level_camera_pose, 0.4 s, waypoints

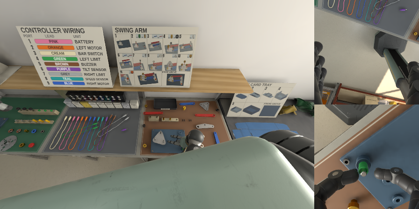R 181 775 160, -8 100 -2, -85 -6 53, 21, tips 0 -20 129, 23 103 129, 0 18 130, -23 102 129. L -486 235 134, 0 100 0, 97 0 23, 126, tips 0 76 145, 23 -74 147, 0 -74 147, -23 -74 147. Base. Head -13 56. Camera 1614, 0 83 56, 100 0 0
R545694290492600498415494553021t500500500i500500500m500500500r500500500 L379559284500600500597500523126t500500500i500500500m500500500r500500500 B500500500 E500500

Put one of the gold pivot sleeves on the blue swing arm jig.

R538686302493600500408493539025t500499500i500501500m500502500r500499501 E501500
